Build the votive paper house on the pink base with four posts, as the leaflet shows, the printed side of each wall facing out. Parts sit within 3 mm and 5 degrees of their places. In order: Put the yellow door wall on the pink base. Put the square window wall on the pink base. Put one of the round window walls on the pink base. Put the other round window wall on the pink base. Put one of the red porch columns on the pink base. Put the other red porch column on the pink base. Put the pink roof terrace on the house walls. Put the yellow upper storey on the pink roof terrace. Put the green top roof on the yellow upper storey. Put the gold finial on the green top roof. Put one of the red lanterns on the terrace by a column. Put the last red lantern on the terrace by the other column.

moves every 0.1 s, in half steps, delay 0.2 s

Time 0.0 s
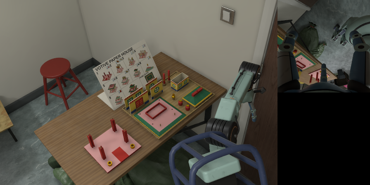C544 R595780495500600501460500409142t500418647i571541647m429541647e552726421

hold
R500498500
R502490499e504490498
R502480499e506478498
R504470498e508466494
R507462497501500502500e512458493
R511452495e515454494
R513442494501500502500e515454496
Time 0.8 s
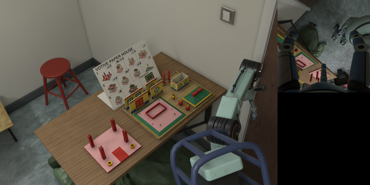C544 R596774495499600501460500409142t500418647i571541647m429541647e554719420

R511446495501500502500e515456494
R509454496501500502500e513454494
R507458497501500502500e513454494
R507458497501500502500e511456495
R506460498501500502500e509456496
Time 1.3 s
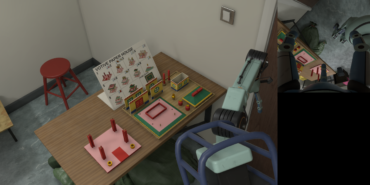C544 R599760494498600502460500409142t500418647i571541647m429541647e558707418

R506458498501500502500e509456496
R504456498501500502500e507456497
R504460498e507458497
R502460499501500502500e506458498
R502460499e506460498
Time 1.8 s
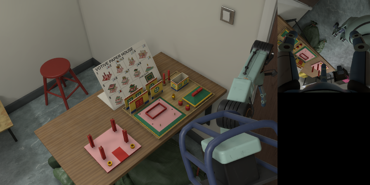C544 R600747493496600502460500409142t500418647i571541647m429541647e560695417

R502460499501500502500e504460498
R500462500e504460498
R498460501501500502500e502460499
R498460501e502460499
R498460501501500502500e502460499
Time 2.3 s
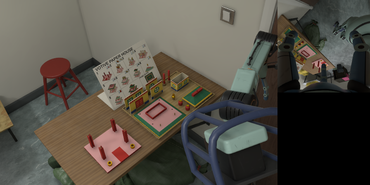C544 R600736493494600503460500409142t500418647i571541647m429541647e561684417

R498460501e502458499
R496458502502500504500e502458499
R496454502e502456499
R496456502502500504500e502454499
R494454502502500504500e502452499
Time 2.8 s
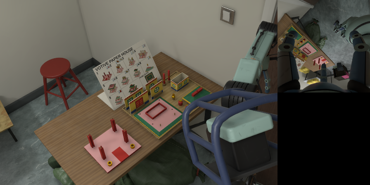C544 R600726493492600504460500409142t500418647i571541647m429541647e562673417

R494458502502500504500e504452498
R496466502502500504500e503452497
R496478502502500504500e501464497
hold
hold
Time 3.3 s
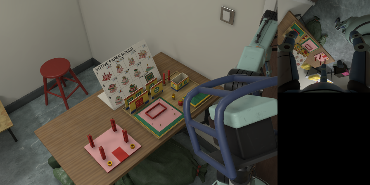C544 R598715494488599506459500409142t500418647i571541647m429541647e562660416

R504498498
hold
hold
hold
B501498501
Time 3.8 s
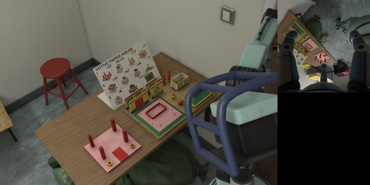C544 R598715494488599506459500409142t500418647i571541647m429541647e562660416

B503494502
B505489503
B507483505
B510478507
B512473509
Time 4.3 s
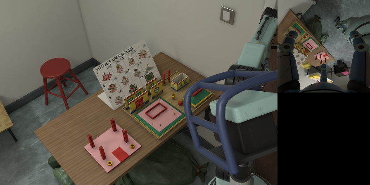C544 R597714499488599506460501408142t500418647i571541647m429541647e562660421

B513469510
B514467510
B515466511
B516465512
B516465512
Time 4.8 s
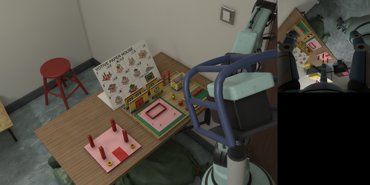C544 R595714517488599505463500407142t500418647i571541647m429541647e562660439

B515466511
B514468510
B513471509
B511475508
B508480506
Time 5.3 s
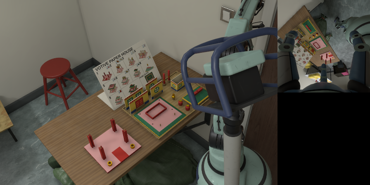C544 R589715538488599505467500405142t500418647i571541647m429541647e560660459

B506485505
B504491503
hold
hold
hold
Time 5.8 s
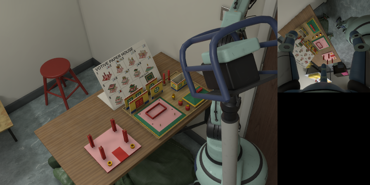C544 R587715548488599504469500405142t500418647i571541647m429541647e559660467

hold
hold
hold
hold
hold
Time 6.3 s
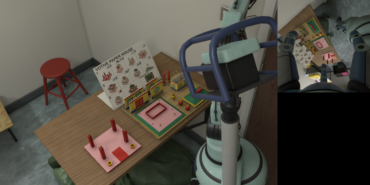C544 R587714548487599504469500405142t500418647i571541647m429541647e559660467

R486506502500492500500t500512500i490494500m510494500
R469512504500484500500
R445522508499470498500t500510499i491495499m509495499
R425532513501456497500t500507499i491495499m509495499
R412536514502442499500t500506500i490495500m510495500
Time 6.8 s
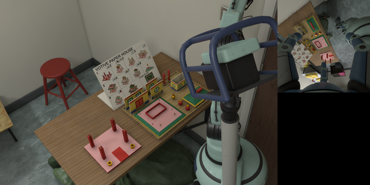C544 R580717549488599502482500402124t500430647i560535647m440535647e558660467

R408540513500434500500t500505500i490494500m510494500
R410540513500432500500t500506500i489494500m511494500
R414540513502432499500t500507500i490494500m510494500
R419538513502430499500t500508500i490494500m510494500
R422540511503430501500t500509500i490494500m510494500
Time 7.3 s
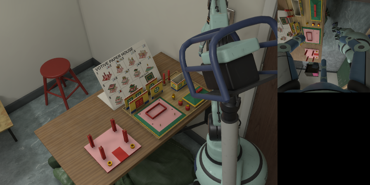C544 R554729553491599496547500412091t500441647i544525647m456525647e554661469

R427540512503432501500t500509500i490494500m510494500
R429540511503430501500t500509500i490494500m510494500
R430540510503430501500t500511500i490494500m510494500
R432540509503430501500t500512500i490495500m510494500
R434542509503430501500t500512500i495498500m505497500
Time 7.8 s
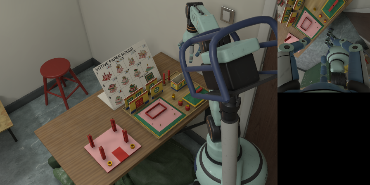C544 R537739556495600493588501453061t500455647i530517647m470518647e549663475

R437540510503432501500t500512500i496498500m504498500
R437542510501432502500t500503500i496497499m505498499
R436544508502432504500t500510496i484490493m516491493
R439544509503432503500t500504499i496498499m504498499
R440544508503432503500t500513496i488493494m512493494
